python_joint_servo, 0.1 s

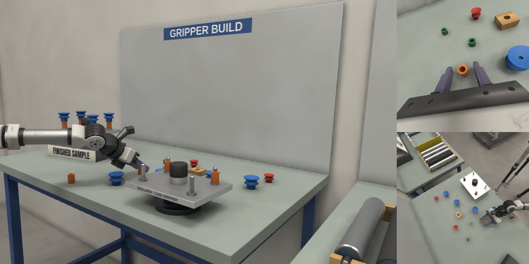R joints -70 85 93 102 129 44 -45, 898 156 28, 80 -4 -60, -4 -100 0, 48. Torso joints 580. Base. Camera 167 -689 335, 77 61 -16, 62 -78 2
arm.servo_j([-1.219, 1.486, 1.623, 1.773, 2.259, 0.774, -0.783])
arm.gripper.move(0.048)
torso.move(0.580)
base.move(0.000, 0.000, 0.000)

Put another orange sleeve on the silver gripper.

arm.gripper.move(0.008)
